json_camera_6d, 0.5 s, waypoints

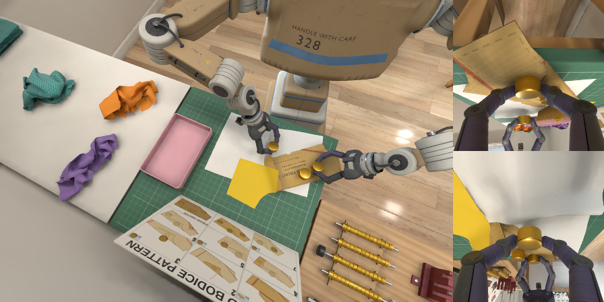R 159 -17 739, 51 54 67, 53 -81 26, 28, tips 0 -21 145, 0 24 146. L 312 54 728, -54 12 84, -32 88 -34, 28, tips 0 22 145, 0 -23 146. Base. Camera 1522, -7 -34 -94
{"right": {"position": [0.159, -0.017, 0.739], "rotation": [-0.680, -0.218, 0.700, 0.526, -0.811, 0.258], "gripper": 0.028, "thumb": [0.000, -0.021, 0.145], "index": [0.000, 0.024, 0.146]}, "left": {"position": [0.312, 0.054, 0.728], "rotation": [0.780, 0.452, 0.433, -0.324, 0.883, -0.339], "gripper": 0.028, "thumb": [0.000, 0.022, 0.145], "index": [0.000, -0.023, 0.146]}, "base": [0.000, 0.000, 0.000]}

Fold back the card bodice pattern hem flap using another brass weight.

{"right": {"position": [0.154, -0.028, 0.712], "rotation": [-0.681, -0.217, 0.700, 0.524, -0.812, 0.258], "gripper": 0.014, "thumb": [0.000, -0.001, 0.137], "index": [0.000, -0.008, 0.133]}, "left": {"position": [0.312, 0.054, 0.729], "rotation": [0.780, 0.453, 0.432, -0.324, 0.883, -0.340], "gripper": 0.014, "thumb": [0.000, 0.001, 0.137], "index": [0.000, 0.007, 0.132]}, "base": [0.000, 0.000, 0.000]}
